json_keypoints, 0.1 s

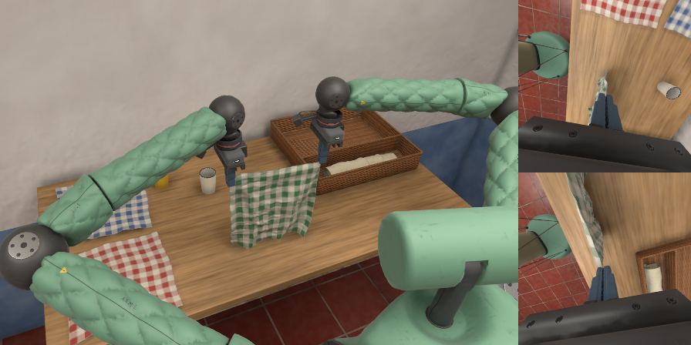R 630 -194 282, -1 1 -100, 99 -17 -1, 1. L 659 86 282, -1 -4 -100, 99 -11 -1, 2. Base. Camera -130 466 1019, 67 -40 -63, -48 -87 4
{"right": {"points": [631.1, -195.4, 402.1, 620.2, -192.7, 282.2, 640.6, -196.2, 282.0]}, "left": {"points": [660.7, 90.4, 401.5, 670.2, 85.0, 281.5, 648.7, 87.3, 281.7]}, "base": [0.0, 0.0, 0.000]}

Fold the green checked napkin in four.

{"right": {"points": [656.4, -198.3, 381.3, 645.2, -196.3, 261.3, 666.6, -200.0, 261.2]}, "left": {"points": [686.7, 88.4, 381.8, 695.9, 83.4, 261.9, 675.9, 85.5, 261.9]}}
